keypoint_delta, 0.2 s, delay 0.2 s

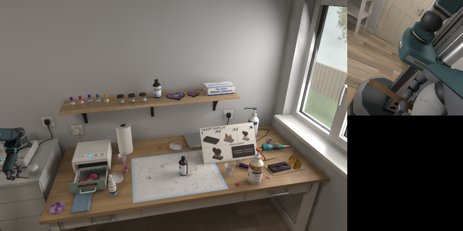R -883 894 1059, 13 99 -2, -18 0 -98, 0, tips 18 37 106, 19 57 107, 6 45 64. Base. Camera 1121, -1 45 89, 100 2 0

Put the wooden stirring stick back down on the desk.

R499500500501499504500499495t500504498i500497499m500500500 B520499459
